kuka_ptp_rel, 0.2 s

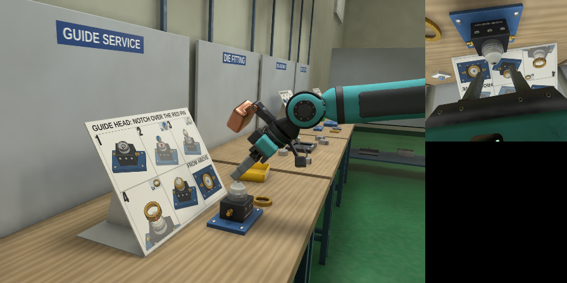R joints -26 -25 124 0 39 0, 500 212 132, 60 29 -75, -44 90 0, 56. Camera 5 847 368, 67 -72 -20, -73 -68 3

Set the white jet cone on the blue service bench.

PTP_REL {A1 -0.04, A2 0.09, A3 0.52, A4 0.00, A5 -0.58, A6 0.04}
